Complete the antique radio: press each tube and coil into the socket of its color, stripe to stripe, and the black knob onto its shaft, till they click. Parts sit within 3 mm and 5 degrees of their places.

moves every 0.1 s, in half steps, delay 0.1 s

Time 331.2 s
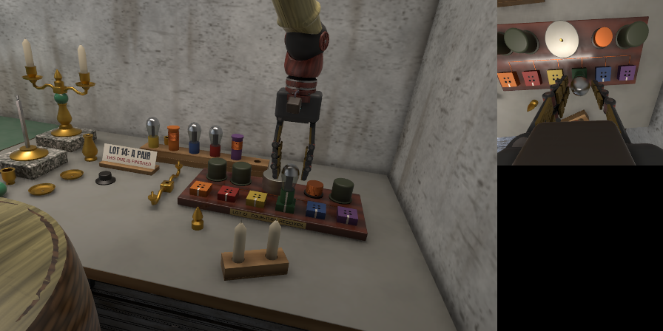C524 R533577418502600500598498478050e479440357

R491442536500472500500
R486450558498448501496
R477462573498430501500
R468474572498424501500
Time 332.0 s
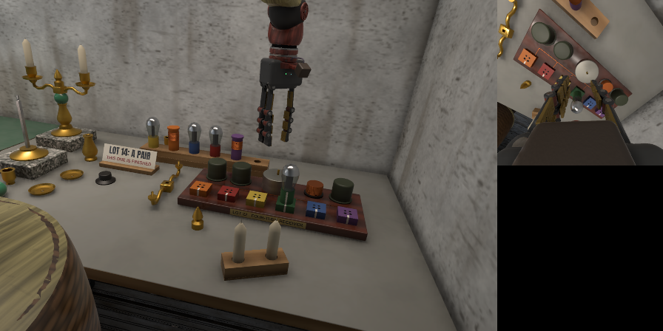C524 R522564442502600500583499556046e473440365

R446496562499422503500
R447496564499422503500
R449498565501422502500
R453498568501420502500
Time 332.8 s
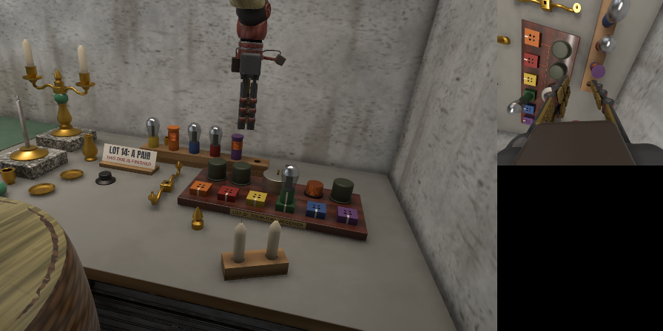C524 R503564470500600499483501599046e465452381

R475506550502446499500
R483508531502468499500
R490504513502486499500
R496498502
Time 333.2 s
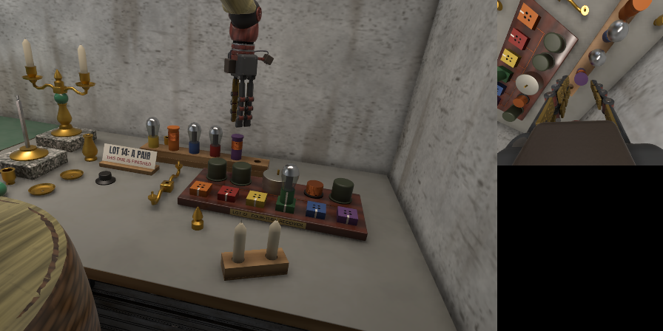C524 R499566480500600499452501587046e463460387

hold
R500498496501500502500
hold
R499498498
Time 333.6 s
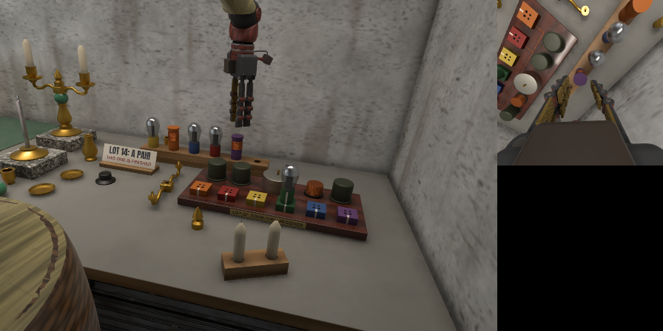C524 R499566480500600500451500587046e463460387

hold
hold
R499518498
R499540498500498500500
R499558498
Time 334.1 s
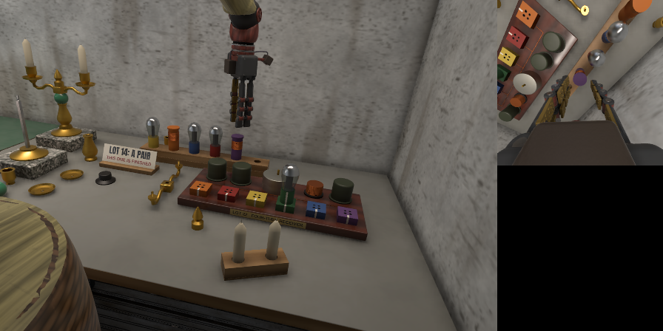C524 R499567480500600500451500587046e463461388

R500554500502498499482
R498542496
R498524496
hold
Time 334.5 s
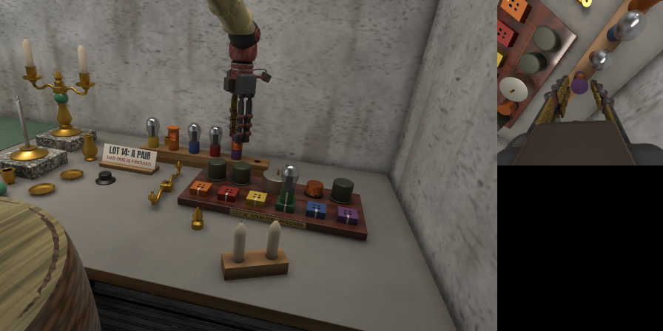C524 R499579481500600500450500586046e464467390

hold
hold
hold
R499498498
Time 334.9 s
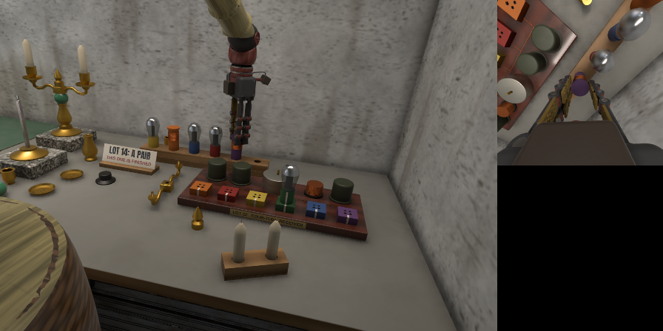C524 R499581480500600500450500586036e464468390

hold
hold
R498474496500502500500
R500450496499506498500
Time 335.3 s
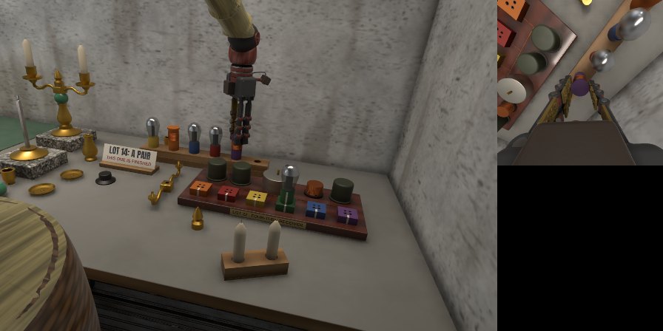C524 R499581481500600500450500586035e464468390

R509432490499518498500
R520434474500532500500
R544446451501552502500
R567458428500568500500
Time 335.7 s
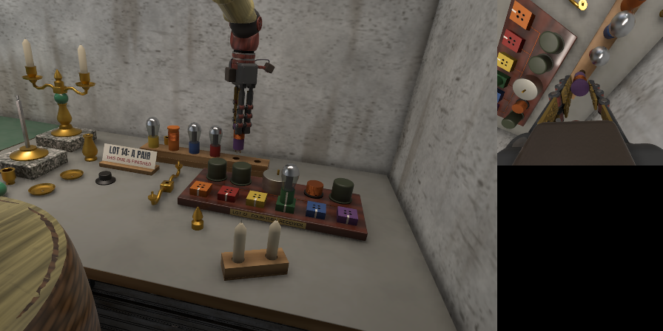C524 R501570478500600500461500592035e464461387

R579472414500576500500
R580478412500578500500
R577484411500578500500
R576492409497578499500
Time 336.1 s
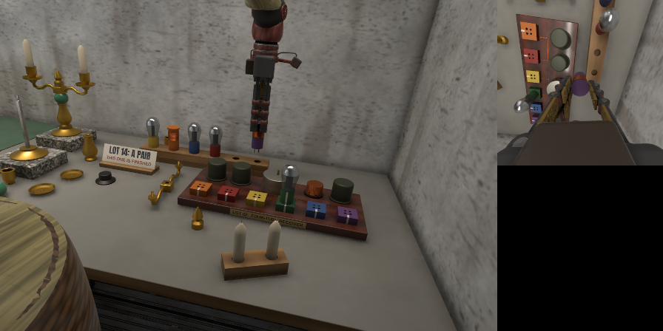C524 R516564463500600501512499599035e471451377

R577494411497578499500
R578494413499578498500
R581494414500576500500
R584496417500576500500
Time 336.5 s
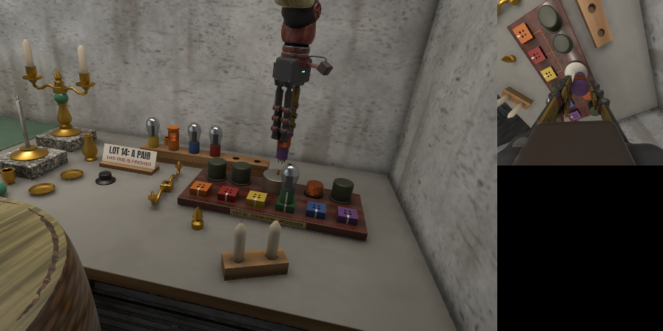C524 R532563444500600500563500578035e478445367

R585502418500578500500
R583510419499578498500
R581518420497576499500
R576524422497574499500
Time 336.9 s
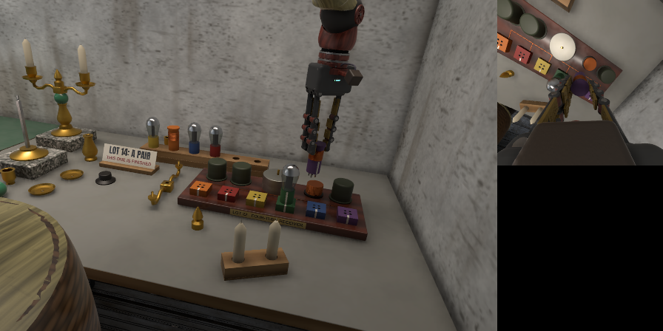C524 R550564427499600501595500532035e487445359

R567528432499564498500
R552528443499552498500
R534526462499534498500
R518520477499518498500
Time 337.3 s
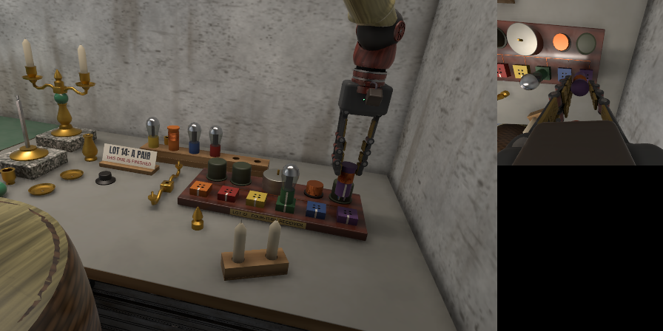C524 R565571413499600500599501486035e496449354

R506512489
R500502496
R499494498502500499500
hold
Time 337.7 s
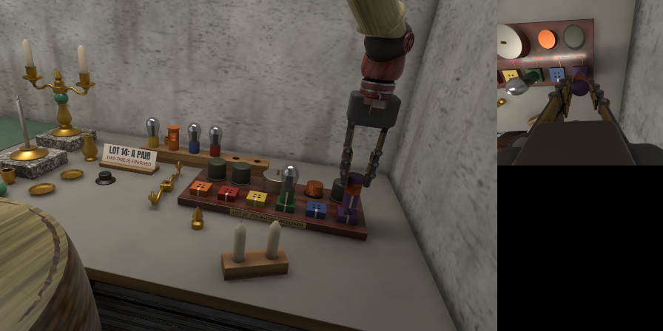C524 R568574410500600499598500478035e498451353

hold
hold
hold
hold
hold
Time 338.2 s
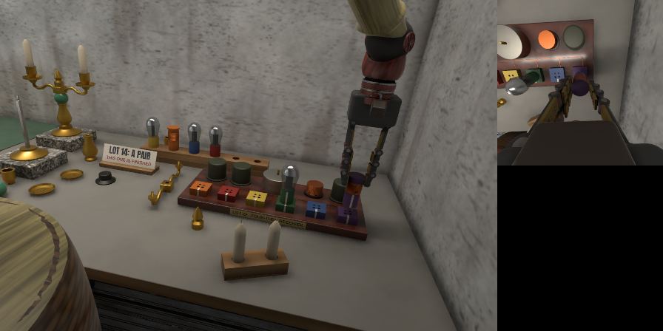C524 R568574410500600500598500478035e498451353

R496496500
hold
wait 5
R500498500
R501502502497500499500
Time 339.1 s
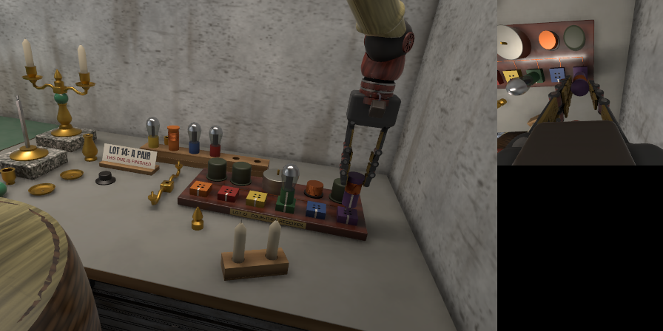C524 R568574410500600500598500478035e498451353

R499510503
R498516501
R497522499
R497526497
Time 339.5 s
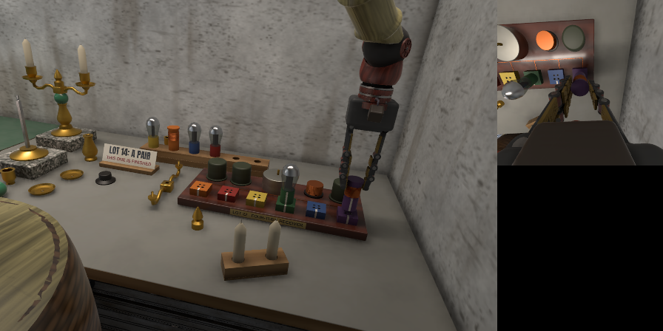C524 R568577411500600499598500478035e499453354

R497524497
R497518497
R497520499
hold
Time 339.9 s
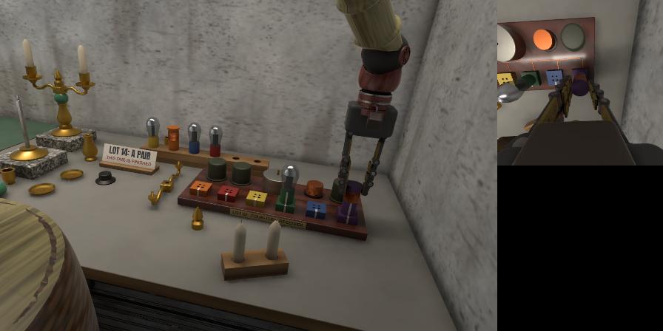C524 R568580411500600499598500478035e500455355

hold
R497506499500500500511
R497496499
R497494499
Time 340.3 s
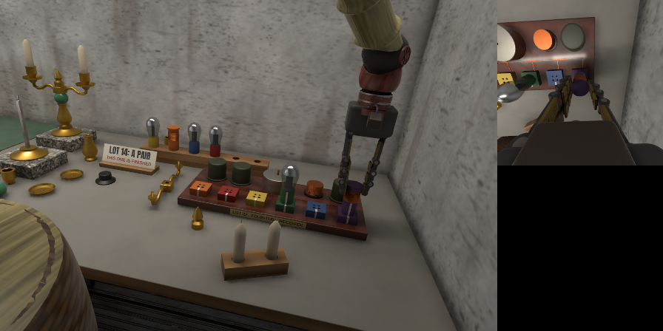C524 R568580411500600499598500478035e500456355

hold
hold
hold
hold
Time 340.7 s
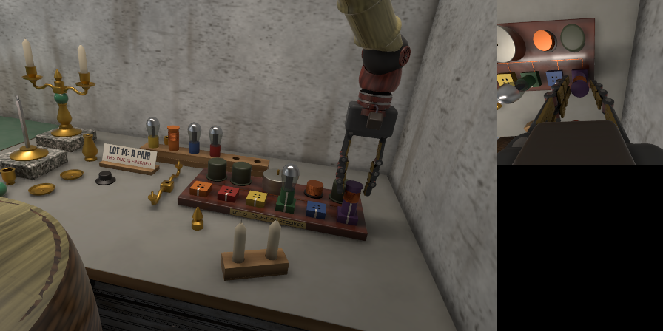C524 R568580411500600499598500478046e499455355

R497494497
hold
hold
R498472501
R496448506500506500500
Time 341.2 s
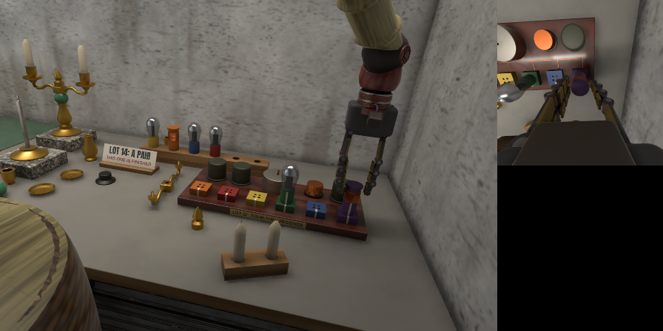C524 R568580411500600499598500478046e499454354

R488436523501520497500
R473446538500538500504
R451460553500556500500
R432476559500568500500
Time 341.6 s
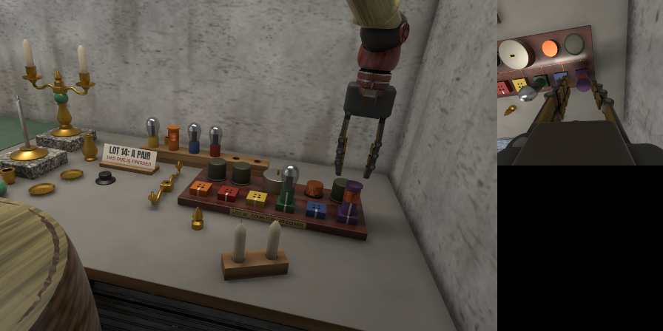C524 R566569415500600500594500465046e496449355

R417486561500574500500
R415486560502576499500
R414486558502578499500
R413490556502578499500
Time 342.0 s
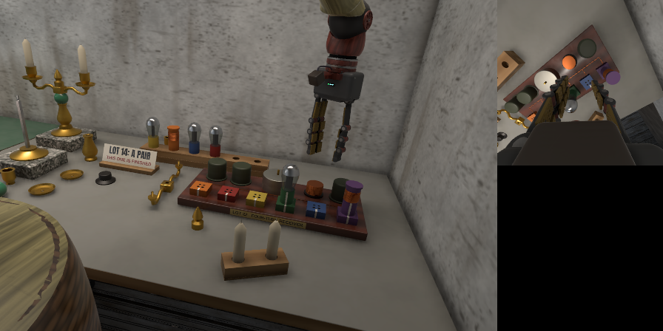C524 R551566429500600499564499423050e488447360

R414492558500578500500
R417490559501578502500
R417492559503576501500
R417492559502576499500
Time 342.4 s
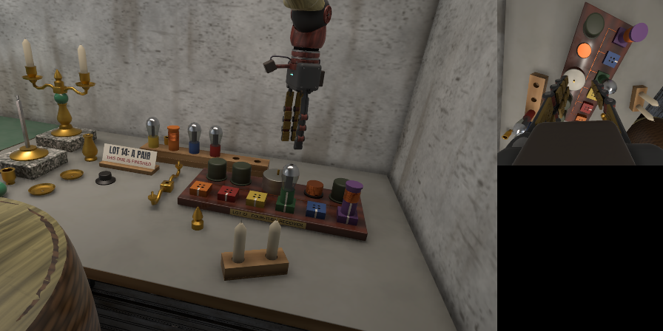C524 R533565441500600499513499401050e479445366

R415492560502578499500
R415492562502578499500
R417494561503576501500
R418494563503576501500
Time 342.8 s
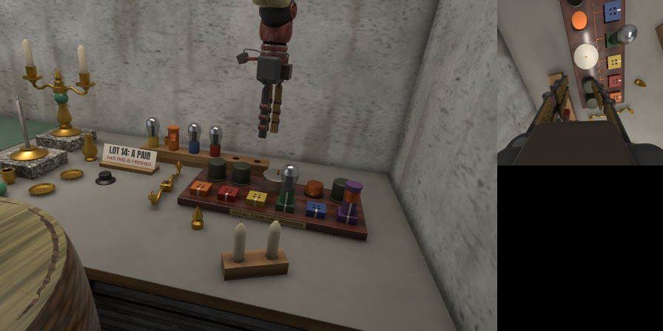C524 R516564454501600499459500409050e470446373

R419494565503578501500
R417494566502578499500
R418496563502578499500
R420496562503576501500
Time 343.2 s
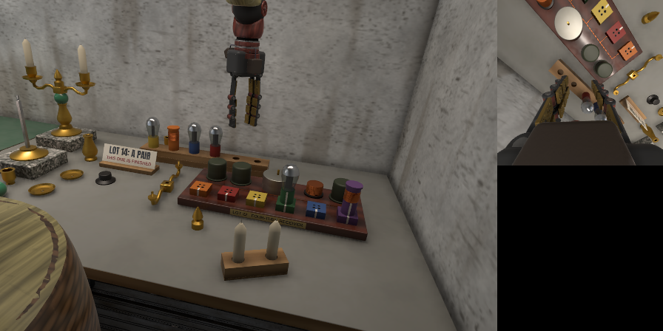C524 R500563468500600500417500444050e463450380

R427500559503568501500
R439504550501560502500
R460512534500542500500
R477516518502526499500
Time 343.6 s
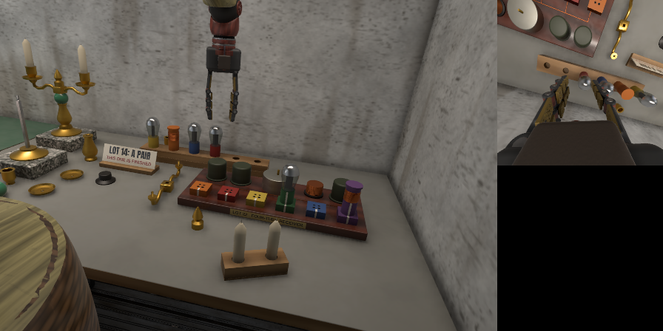C524 R485564481500600499401500490050e456456387

R493514505503512501500
hold
hold
R498496496
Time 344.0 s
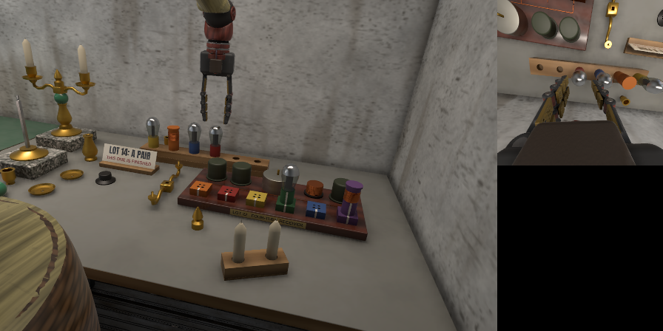C524 R482567484500600500400500502050e455459389

hold
hold
hold
hold
